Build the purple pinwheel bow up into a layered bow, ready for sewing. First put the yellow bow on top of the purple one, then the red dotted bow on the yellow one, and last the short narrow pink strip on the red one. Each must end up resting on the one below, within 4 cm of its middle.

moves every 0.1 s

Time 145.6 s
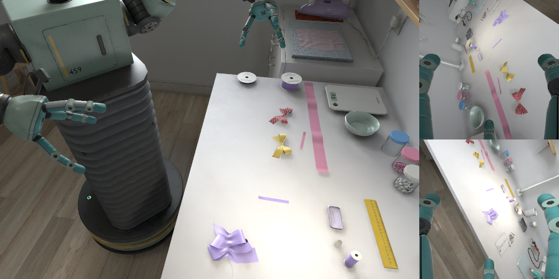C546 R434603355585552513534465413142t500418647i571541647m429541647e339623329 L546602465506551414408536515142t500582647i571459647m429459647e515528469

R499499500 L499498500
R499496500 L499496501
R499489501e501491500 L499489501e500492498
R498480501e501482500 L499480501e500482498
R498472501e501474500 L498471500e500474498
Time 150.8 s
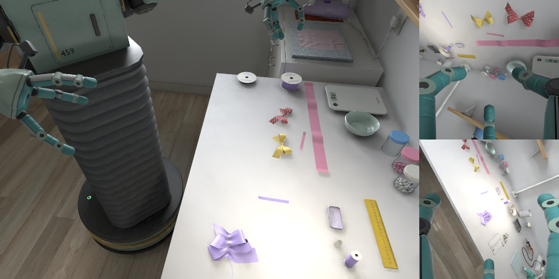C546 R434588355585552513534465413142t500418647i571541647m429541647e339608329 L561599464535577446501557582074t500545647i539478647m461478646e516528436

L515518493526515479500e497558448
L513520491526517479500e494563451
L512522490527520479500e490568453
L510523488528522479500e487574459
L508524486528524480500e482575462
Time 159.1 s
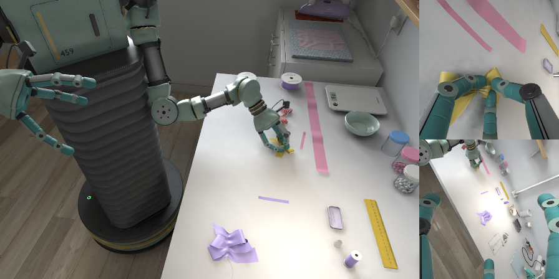C546 R433588354585552513534465413142t500418647i571541647m429541647e339608329 L563676410557568453552427456011t500512647i514495646m488496646e461649428

Lt500495500i495500501m504500501
L498503502t500494499i495500500m504500500
Lt500494499i494500500m505501500
L499503502500500501500t500493499i493500500m506501500
L499501501
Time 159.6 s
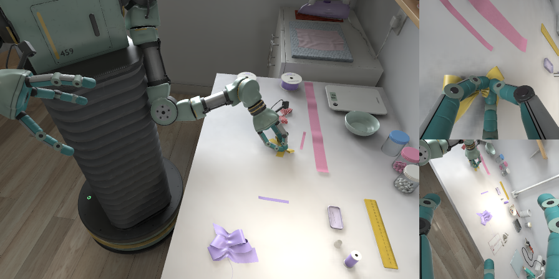C546 R433588354585552513534465413142t500418647i571541647m429541647e339608329 L562676410557568453552427456001t500507648i510498647m492498647e461649428

L499497501t500497498i492500499m507501499
L499490500t500494497i493500497m506500497
L499479499t500483490i480508487m520509487
L498469497t500474483i469515474m531516474e506498500
L496463494t500470478i464519466m536520465e506497498
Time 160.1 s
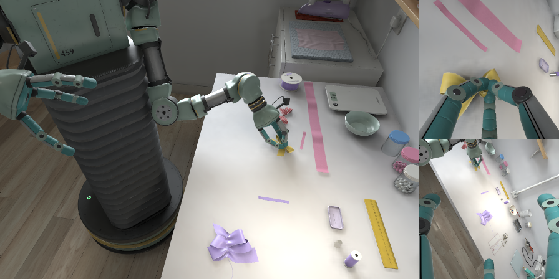C546 R433588354585552513534466413142t500418647i571541647m429541647e339608329 L562671410556568453552427456000t500504647i507497648m493497648e462648428

L494464491
L493471488
L493480488m535521466
L495489492
hold
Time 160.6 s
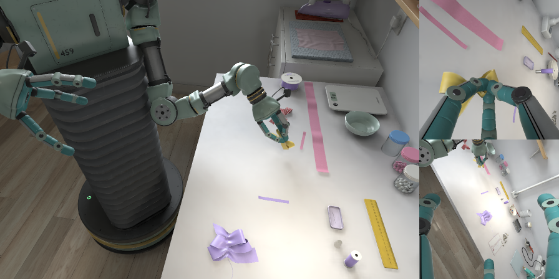C546 R433588354585552513534465413142t500418647i571541647m429541647e339608329 L559660405556568454552427456000t500503647i507497648m494496648e462647426

hold
hold
hold
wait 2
L500498500
L500495496e502499499
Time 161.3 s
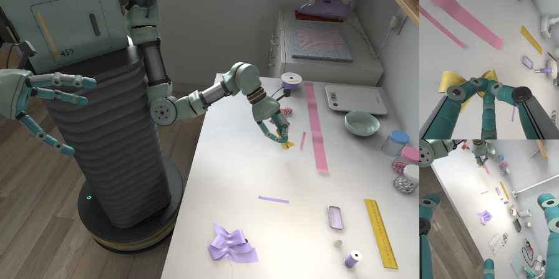C546 R433588354585552513534465413142t500418647i571541647m429541647e339608329 L559660405556568453552427456000t500503647i507497648m494496648e462647425

L501490491e504499500
L502486486499499500500e506499501
L503482482e509499502
L502479477e511499502
L500476472500499499500e513499503
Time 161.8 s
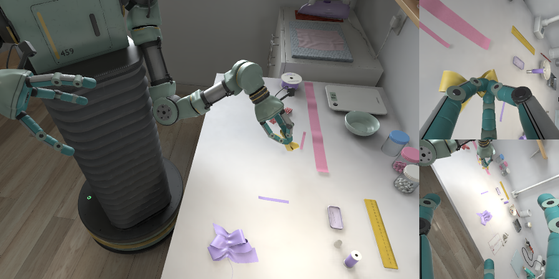C546 R433588354585552513534465413142t500418647i571541647m429541647e339608329 L560653397556568454553427457000t500503647i507497648m494496648e465646426

L498475468e514499504
L495474465499498499500e515498506
L492474463e517498507
L488476462499497500500e518498507
L485479462499497500500e519498508
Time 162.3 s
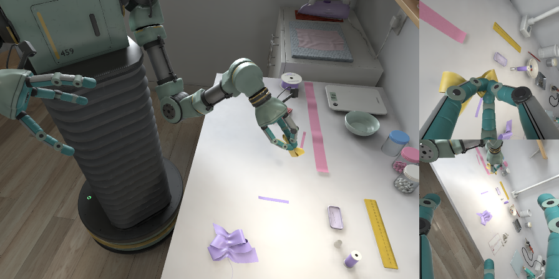C546 R433588354585552513534465413142t500418647i571541647m429541647e339608329 L558644383558568455553426458000t500503646i507497648m494496648e471646429

L481484462499496500500e519498509
L478489464499495499500e519498510
L475494468499494499500e518498510
L474499472499494499500e518498511
L473505476499494500500e518497511
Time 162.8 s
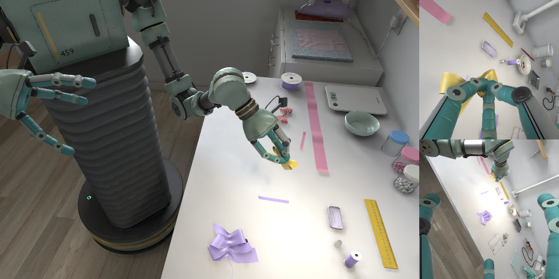C546 R433588354585552513534466413142t500418647i571541647m429541647e339608329 L547640366563567460556425464000t500503646i507496648m494496648e479646433

L474509480499493500500e517497510
L475513485499493500500e516496510
L477516489499493500500e515496509
L479517494499493500500e515496509
L482518497499494500500e513497508
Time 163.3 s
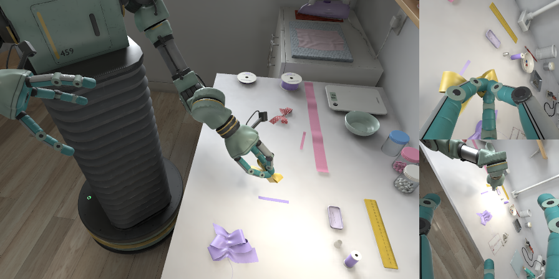C546 R433588354585552513534465413142t500418647i571541647m429541647e339608329 L538646360567566466559425470000t500503646i507496648m494496648e486644438

L485517500500495500500e511497507
L488514501500496500500e509497505
L491511502500496500500e508497503
L494508502e506498502
L496504502e503498501
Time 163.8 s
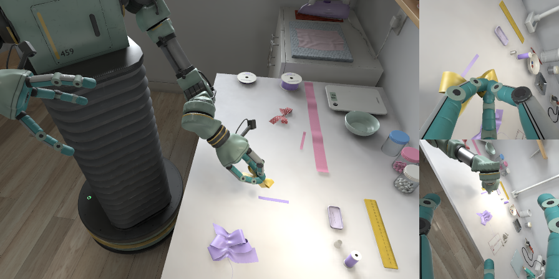C546 R433588354585552513534465413142t500418647i571541647m429541647e339608329 L533652360570566471560425474000t500503646i507496648m494496648e490643441

Le501499500
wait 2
L500499501
hold
R498499500500501500500 L499499499t500475483i468518472m532519472
R495499495500503500500 L496499493t500479486i472516478m528517477
R490499490500505500500 L492498483t500481489i476514482m525515481
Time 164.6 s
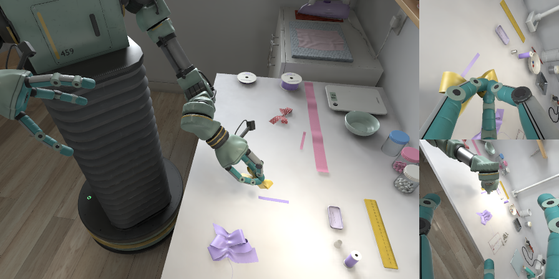C546 R433588354585552512533466412142t500418647i571541647m429541647e338608329 L532653360569566471561425474000t500503647i507496648m494496648e490643441

R487498485500506500500 L487498469t500483490i478513484m523514483
R484498483500507500500 L482498457500500499500t500484491i479512485m521513485
R482498481500508500500 L478497448499501499500t500485491i480511486m520512486e479483454
R480499481500508500500 L475497444t500485492i481511487e477480452
R479499481499509500500 L475498442499502499500t500486492i481510487m519511487e475476451
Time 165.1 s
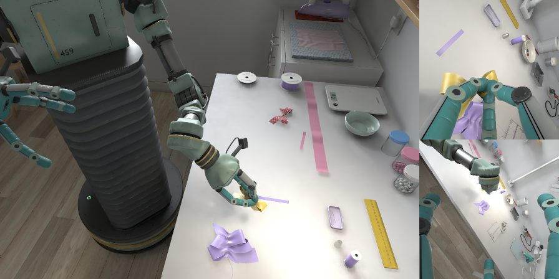C546 R426588346586552503524466409142t500418647i571541647m429541647e328607332 L525653341570565470560424475000t500504647i507496648m493496648e482638425

R479499481499509500500 L476505444i482510488e472475454
R478498482499510500500 L478516450499502499500m518511488e472477460
R478498483500509500500 L482527460t500487492
R477498484500509500500 L487532473
R478498484500509500500e477499512 L493530485t500487493
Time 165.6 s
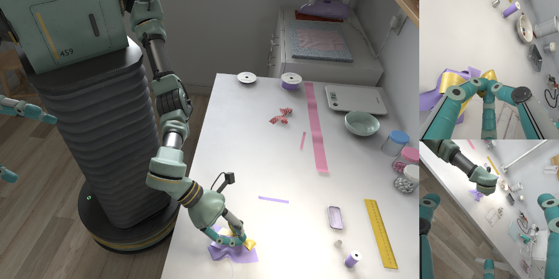C546 R417588337585551492512465407142t500418647i571541647m429541647e316606337 L517659321570564469559423474000t500504647i507496648m493496648e471629408

R479498486500509500500e479500512 L497525494i483509489
R480499488500508500500e481500512 L499519499
R482499490500507500500e481499512 L500515500
R485499492500505500500e486499510 L500512501
Re491500506 Lm517510488
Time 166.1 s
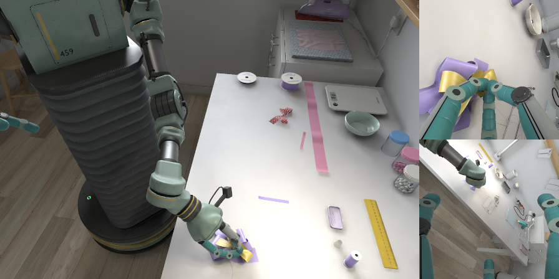C546 R408588330584551481500466406142t500418647i571541647m429541647e307605342 L516670318570564469559423474000t500504647i507496648m493496648e468629407

R496499499 L500502502
R499499501499501501500
hold
hold
R500498502500500500500
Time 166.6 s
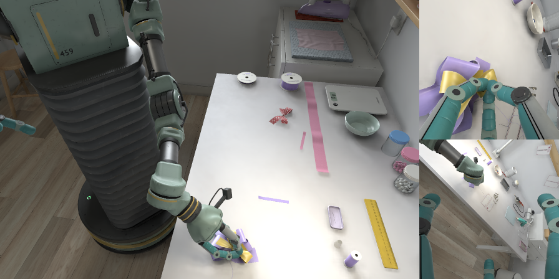C546 R406588330583552480499465406142t500418647i571541647m429541647e306604342 L516671318570564468559423474000t500504647i507496648m493496648e468629407

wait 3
L501497502
hold
hold
L500498502
hold
hold
L500498501t500497496i491505493m509506493
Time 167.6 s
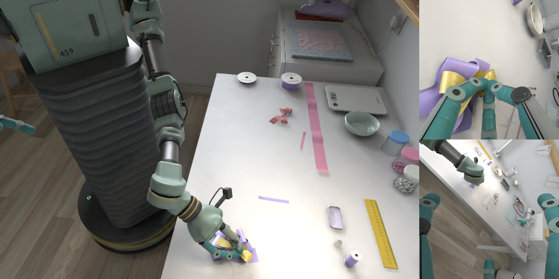C546 R406588330583552480499465406142t500418647i571541647m429541647e306604342 L516670318570564469559423474000t500504647i507496648m493495648e468629407

L500498500t500519501i511493499m489494499
L500496499t500536501i524485499m476486499
L500495499t500538501i530482500m470483500
L500494498t500525499i525485500m475485500
L500494499t500511498
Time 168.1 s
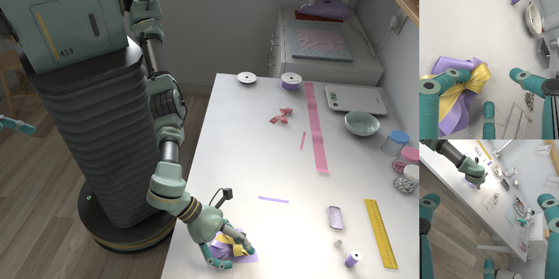C546 R406588330583552480499465406142t500418647i571541647m429541647e306604342 L516669317570564469559423474067t500543647i535479647m465480647e468628406

L499493499
L499494499i502499500
L500494498m499500500
L500494499
L500494499
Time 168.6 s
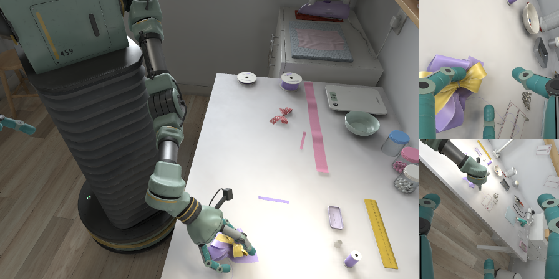C546 R406588330583552480499465406142t500418647i571541647m429541647e306604342 L516668315570564469559423474074t500545646i539477647m461477647e467626404

L500493499
L500489498
L499484497
L496473497
L492463498
